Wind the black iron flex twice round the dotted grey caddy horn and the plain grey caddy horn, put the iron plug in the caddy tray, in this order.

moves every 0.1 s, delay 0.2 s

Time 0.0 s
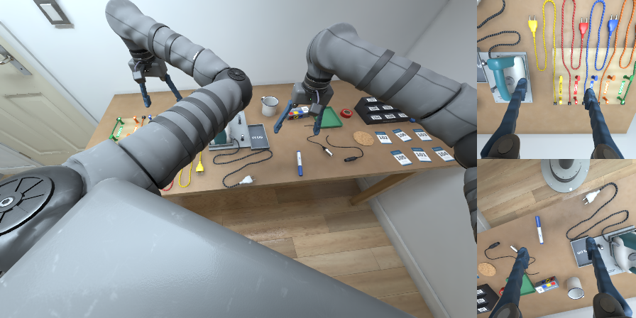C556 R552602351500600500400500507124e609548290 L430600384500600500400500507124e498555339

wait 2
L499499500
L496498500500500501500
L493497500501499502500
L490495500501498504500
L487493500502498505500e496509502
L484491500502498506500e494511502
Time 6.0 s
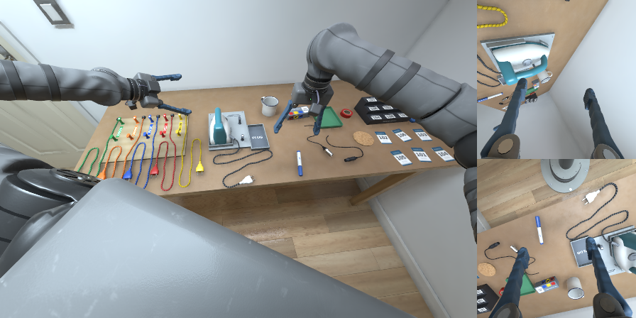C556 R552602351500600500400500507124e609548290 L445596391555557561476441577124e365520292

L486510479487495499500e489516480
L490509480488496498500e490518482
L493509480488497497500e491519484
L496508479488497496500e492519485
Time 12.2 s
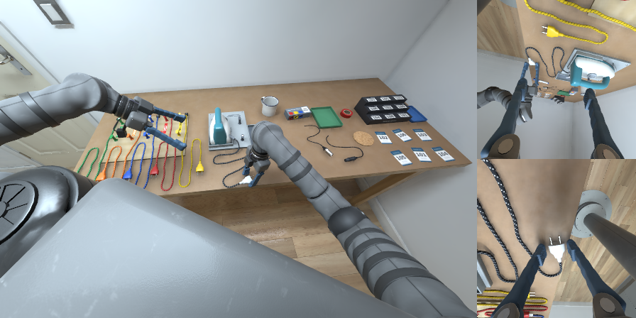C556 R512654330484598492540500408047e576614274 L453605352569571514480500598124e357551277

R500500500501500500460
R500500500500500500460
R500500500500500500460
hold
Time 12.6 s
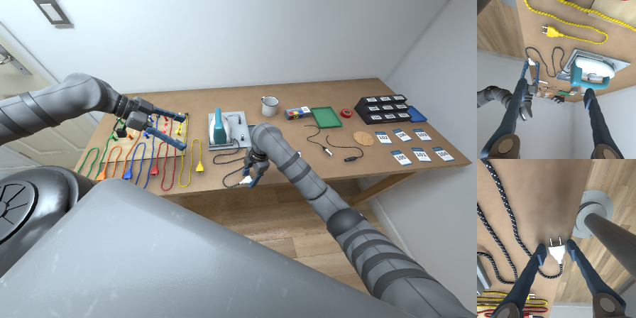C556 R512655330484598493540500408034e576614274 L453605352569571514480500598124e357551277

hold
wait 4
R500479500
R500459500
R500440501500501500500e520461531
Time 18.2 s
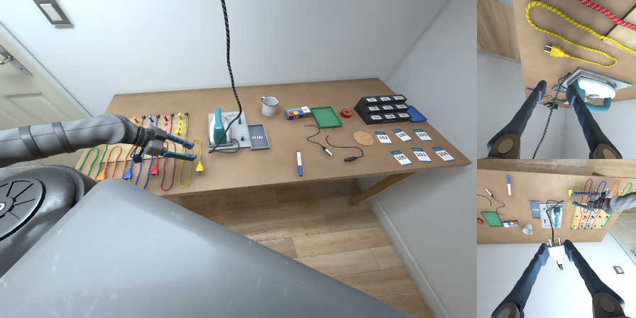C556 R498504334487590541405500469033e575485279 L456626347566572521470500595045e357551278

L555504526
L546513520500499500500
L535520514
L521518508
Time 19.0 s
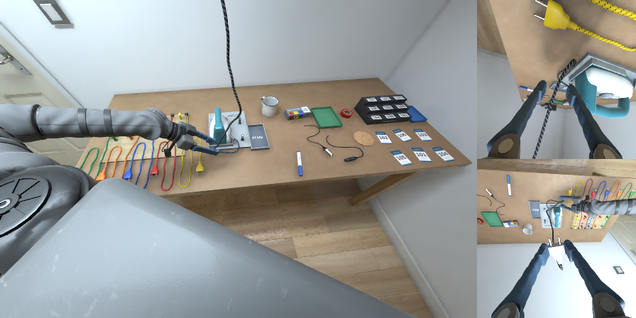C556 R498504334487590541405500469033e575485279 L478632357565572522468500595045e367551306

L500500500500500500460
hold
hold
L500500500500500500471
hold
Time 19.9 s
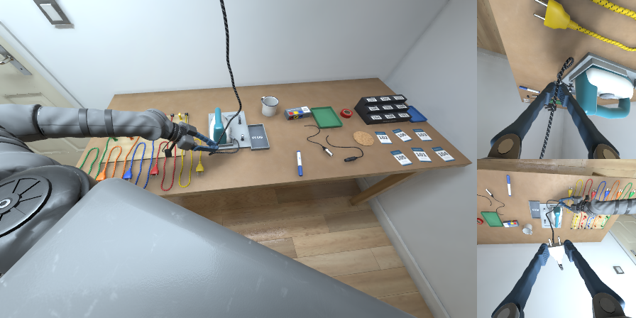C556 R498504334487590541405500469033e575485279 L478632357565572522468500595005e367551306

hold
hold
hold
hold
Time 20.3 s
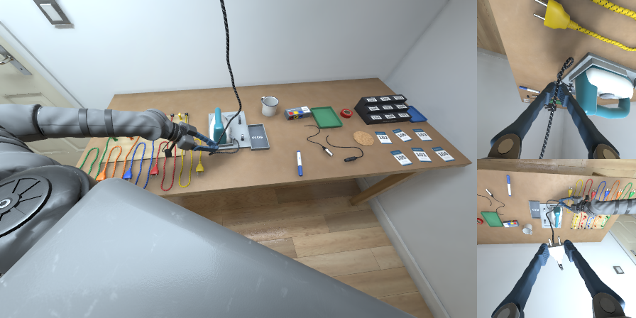C556 R498504334487590541405500469033e575485279 L478632357565572522468500595005e367551306

R500504503 L511508481497501508500
R501509506 L523516462494503515500
R502514508 L534522447492504521500e536502553
R503515509 L538522444493503523500e550503566
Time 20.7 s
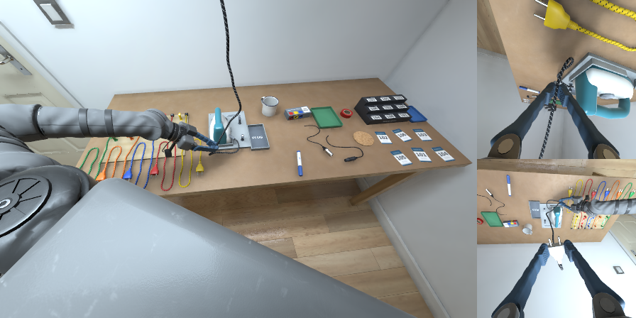C556 R498504334487590541405500469033e575486280 L479633354563575520469501595005e369552310

R502516509501500500500 L544517448495501520500e565504573
R502516510 L552511454497498516500
R502515509 L561506464499492510500
R502515510 L568502473499486505500
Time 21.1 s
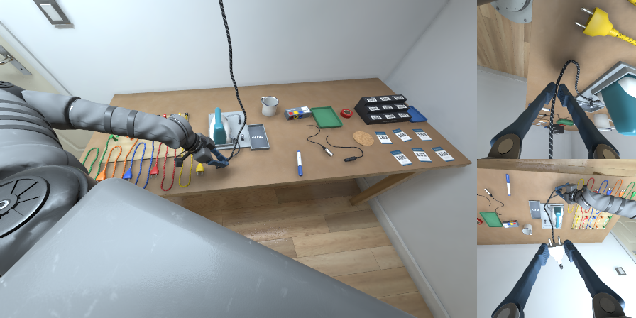C556 R499509337487590542405500470033e576489282 L491639337545588513472501596005e387553331

R502514509 L572500485500480500500
R502514510 L574499495501476497500
R501511509 L573498509504474494500e592517527
R501509509 L572495521508473491500e585517517
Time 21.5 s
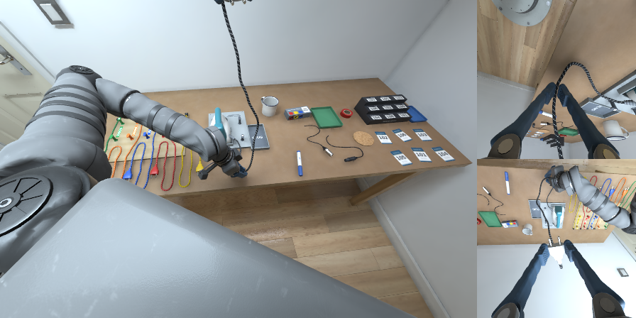C556 R499514340487590542405500470033e578492285 L512640329537591518458499591005e417558348

R501506509 L568493534511472488500e574517509
R502506510 L563492543513472487500e564518503
R502505510 L557493551510471488500e554515500
R502505510 L550494556506471490500e549511498
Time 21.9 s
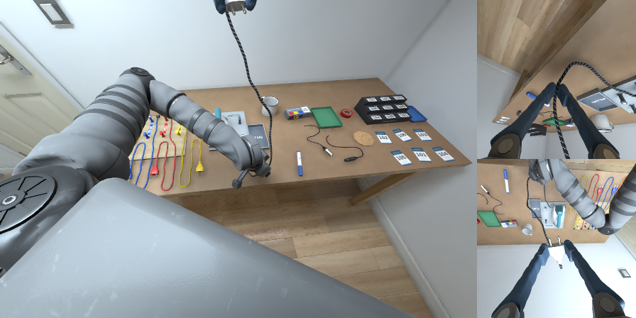C556 R500517343487590542405500470033e578494286 L534639336537586536434497575005e442563353

R502505509 L543497562502469493500e546506497
R502506509 L536499566500468497500e547502495
R502506510 L529499571500467499500e548500494
R502506510 L522499573501466500500e548499492
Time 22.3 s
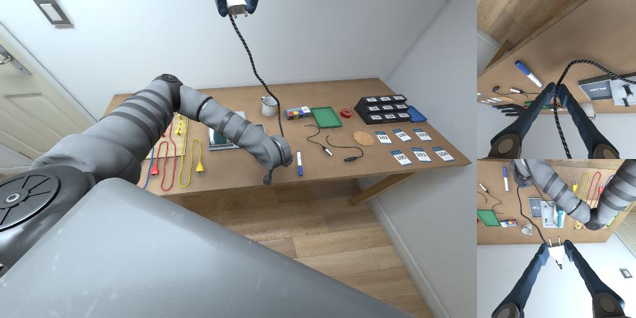C556 R500519346487590542405500469033e578496288 L550638353530580552413500550005e458566352

R502506510 L513499575502466500500e544500490
R502506509 L505500576502467500500e540501489
R502506509 L497501576502468500500e535502489
R501506510 L489503576501470500500e532503489
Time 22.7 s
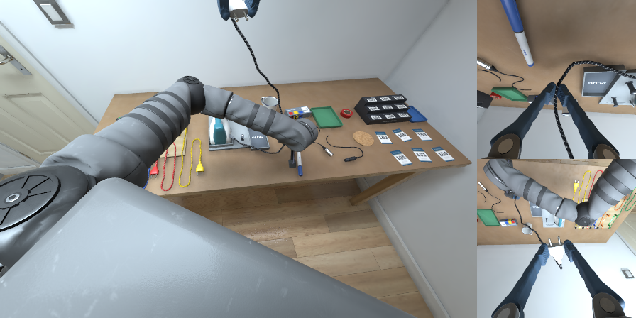C556 R501521349487590542405500470033e577498289 L557638376509579560401500516005e473566349

R501506510 L480504574501472500500
R501506510 L472504572501475500500
R502504509 L462505567501478499500
R502502509 L454505563501482499500
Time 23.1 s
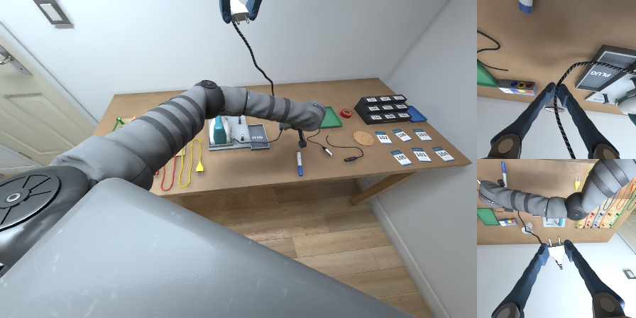C556 R501523352487590542405500470033e577500290 L555639399489579560401499483005e483567345

R502500509 L445506556501486499500
R501499509 L440507548500489500500e477500509
R502498510 L435508538
R502497510 L433508528
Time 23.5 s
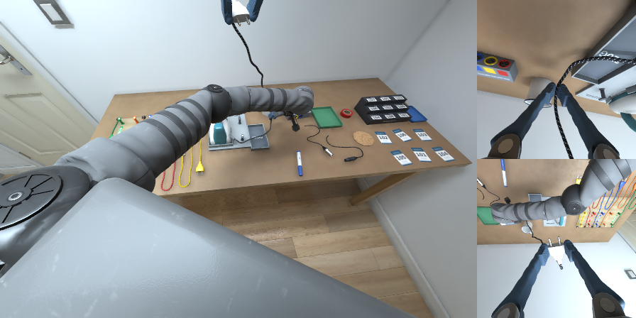C556 R502523355487590542405500469033e576501291 L541640418478579557407500464005e482568345

R502497510 L433510519
R501497509 L434510513
R501497509 L441509508e444498510
R502497509 L448506505e451496507
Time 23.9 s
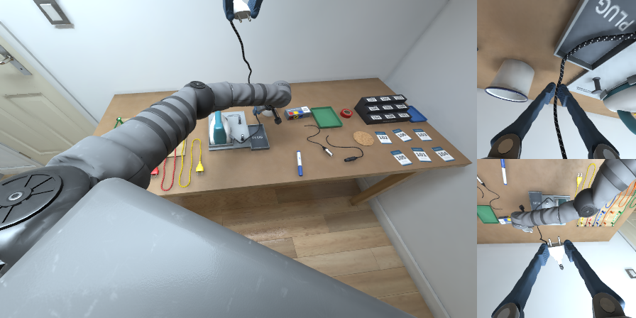C556 R503523358487590542405500469033e575502292 L520643427475579556408500460005e465569350

R502495509 L455504500
R502493510 L460501494
R502491510 L466498485
R502490510 L472495478
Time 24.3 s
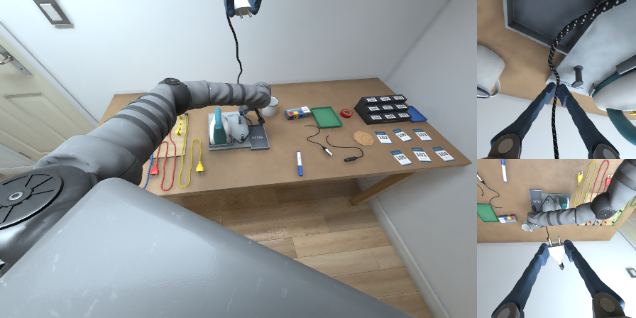C556 R503522361487590542405500469033e573502292 L504645428475579556408500460005e450567352

R502490509 L480496472
R502490509 L488500468
R502490509 L495503465
R502491509 L501505463e492499499
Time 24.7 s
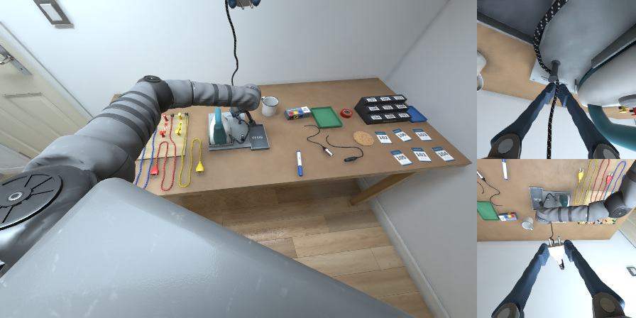C556 R504519364487590542405500469033e570501292 L496644422476579557408500460005e438566352

R501492509 L507506462e498499500
R501493510 L511505463
R502494510 L513506464
R502495509 L513505466
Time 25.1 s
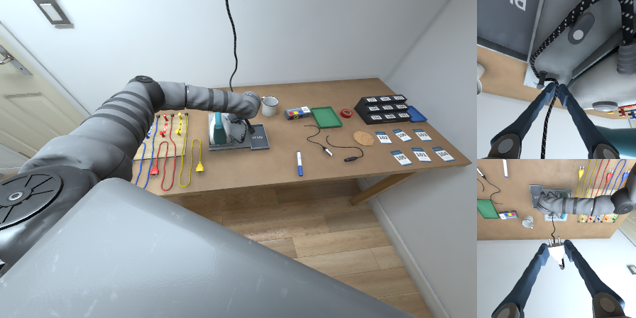C556 R504516367487590542405500469033e567500292 L496645410475579557408500460005e436566351

R501496506 L510504474
hold
hold
hold
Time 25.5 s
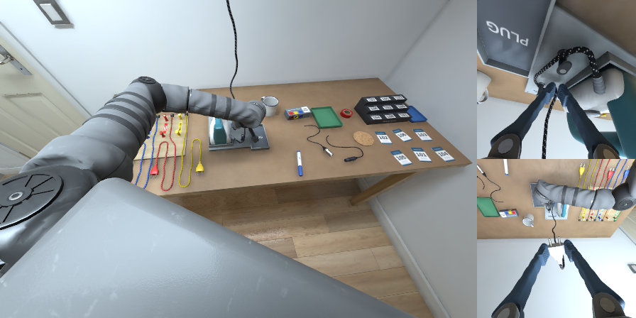C556 R505515369487590542405500469033e564500292 L499646401475579557408500460005e438567351

hold
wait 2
L500500500500500500500
hold
hold
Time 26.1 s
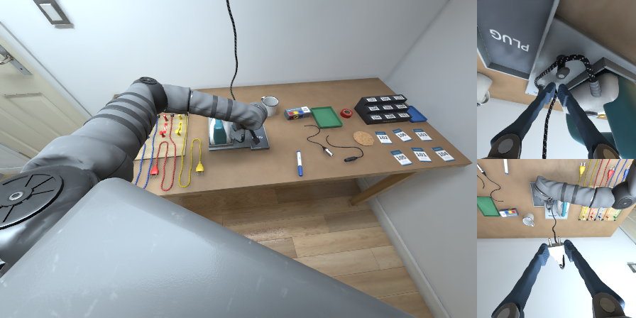C556 R505514370487590542405500469033e564500292 L500647400475579557408500460005e438567351

hold
hold
L500500500
hold
hold
hold
L500499500500500500519
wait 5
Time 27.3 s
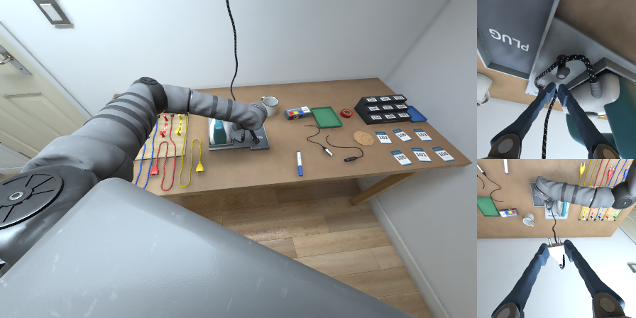C556 R505514370487590542405500469033e564500292 L499647401475579557408500460008e438567351

L501496498
L504485489
L508473481
L511463477
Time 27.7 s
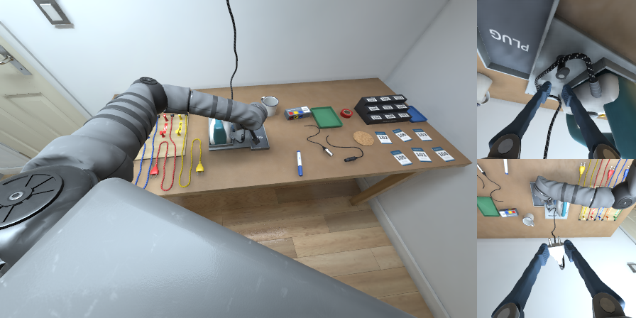C556 R505514370487590542405500469033e564500292 L500646400475579557408500460024e438567352

L511457478
L510451480
L509446482499500500521
L505440483499501500500
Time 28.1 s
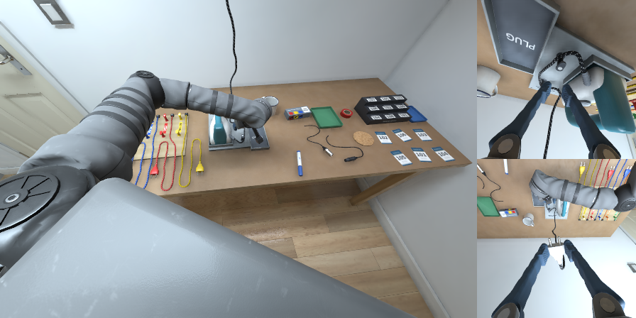C556 R505514370487590542405500469033e564500292 L503635394476579557408500460024e438560353

L499436485499505500500
L491435486499513499500
L483438488499522498500
L478444490500529497500
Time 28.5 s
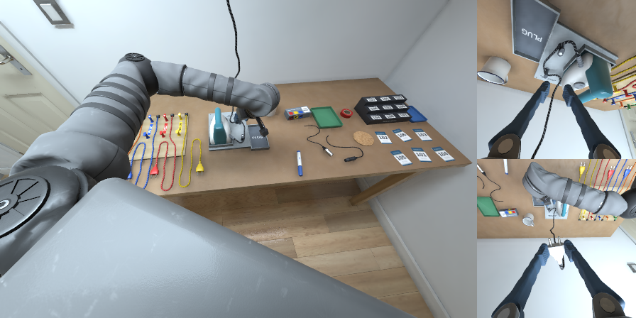C556 R505514370487590542405500469033e564500292 L504617388478579557407501463045e435549353

L475450492501534497500
L475455494504535498500
L474458495507536498500
L474460495510535498500
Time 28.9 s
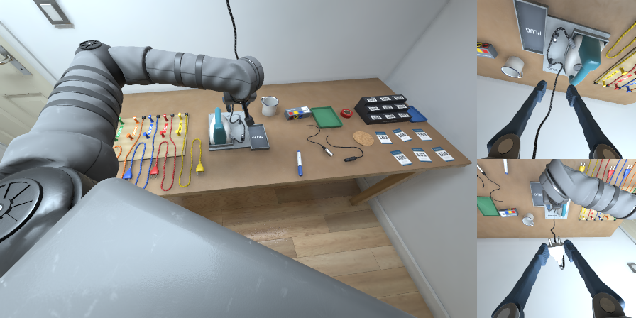C556 R505514370487590542405500469033e564500292 L497599385499579561400504493045e412546347

L474459495513535498500
L475458494515534499500
L477460495516530499500
L484471496512521500500
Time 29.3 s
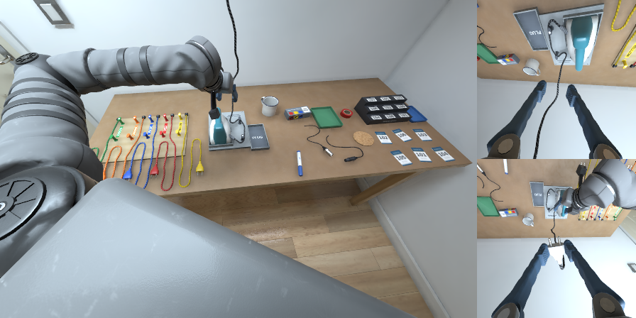C556 R505514370487590542405500469033e564500292 L489586384525573564405505531045e388547332

hold
L498493499503505500500
hold
R500500500
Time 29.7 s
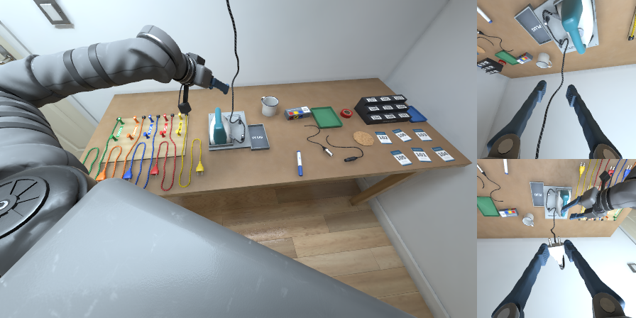C556 R505514370487590542405500469033e564500292 L485578382539565565414500551045e378547322

hold
L502498505502502500500
L510489518506510501500
L518480532510517502500
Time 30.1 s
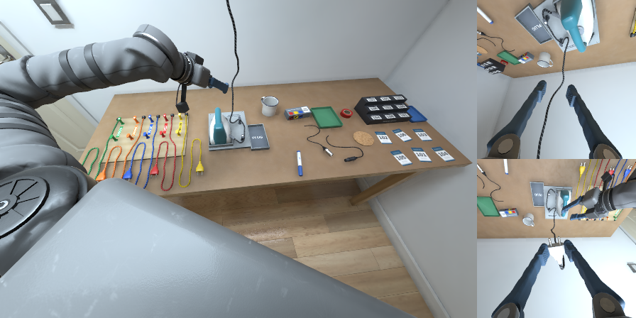C556 R505515370487590542405500469033e564500292 L485577382540564565415500552045e378547322

L525473543514522502500
L528474546515522502500
L530484546512517501500e518501519
L531495543509511500500
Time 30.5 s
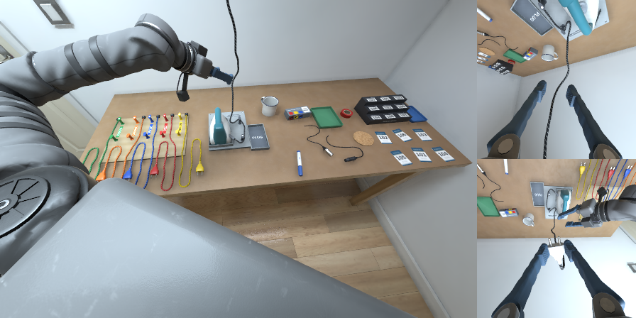C556 R505515370487590542405500469033e564500292 L491571393551558563427491568045e380547324

L528507536
L523513526503502500460
L514512516501500500460
L507507507500500500460
